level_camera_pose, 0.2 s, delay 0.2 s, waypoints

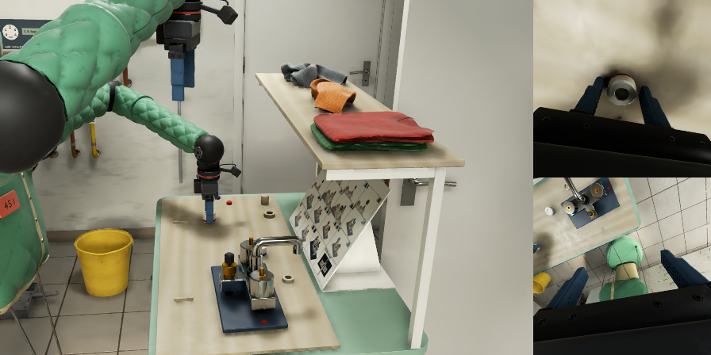R -144 217 1056, 0 100 0, -3 0 -100, 110. L -152 725 1624, 0 100 0, 15 0 -99, 54. Camera 1593, 1 35 94, 100 -3 0
R464554514500600500497500400110 L462681656500600500515500401054

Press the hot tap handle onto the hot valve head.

L462681656500600500515500401030
